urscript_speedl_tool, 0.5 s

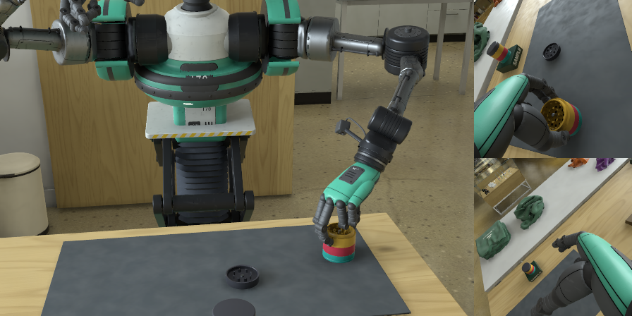R -215 134 1024, 69 52 -50, -67 22 -71, 96, tips 15 -12 123, 24 105 124, 6 106 125, -10 40 66, -22 39 60. L 185 542 993, 1 100 0, 81 -1 58, 52, tips 17 -11 124, 24 -78 125, 5 -78 125, -10 -43 56, -22 -42 51. Camera 590, 0 36 93, 100 1 0

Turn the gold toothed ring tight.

speedl(in_tool([0.000, 0.001, -0.001, 0.00, 0.00, 0.00]), a=5) # right
rq_move(0) # right
set_thumb([0.000, 0.000, 0.000]) # right
set_index([0.000, 0.000, 0.000]) # right
set_middle([0.000, 0.000, 0.000]) # right
set_ring([0.000, 0.000, 0.000]) # right
set_little([0.000, 0.000, 0.000]) # right
speedl(in_tool([0.000, 0.004, -0.002, -0.01, 0.00, 1.89]), a=5) # left
rq_move(157) # left
set_thumb([-0.005, -0.003, -0.001]) # left
set_index([0.000, 0.000, 0.000]) # left
set_middle([-0.001, -0.003, 0.002]) # left
set_ring([0.000, 0.000, 0.000]) # left
set_little([0.000, 0.000, 0.000]) # left
